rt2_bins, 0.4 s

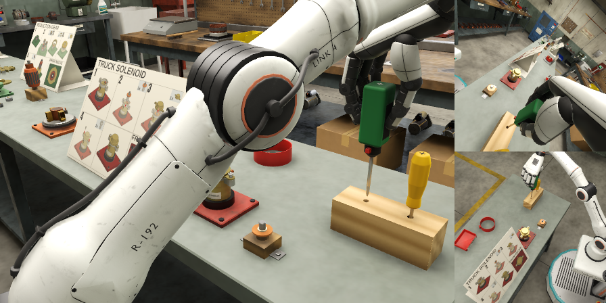R 643 -182 244, 1 -1 -100, 18 98 0, 36, tips 21 38 176, 30 95 178, 6 95 178, -18 90 173, -39 93 155. Base. Camera -64 -349 499, 75 51 -42, 55 -84 -4

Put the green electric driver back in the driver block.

0 127 128 121 128 128 128 216 128 128 128 128 128 128 128 128 128 128 128 128 128 128 128 128 128 128
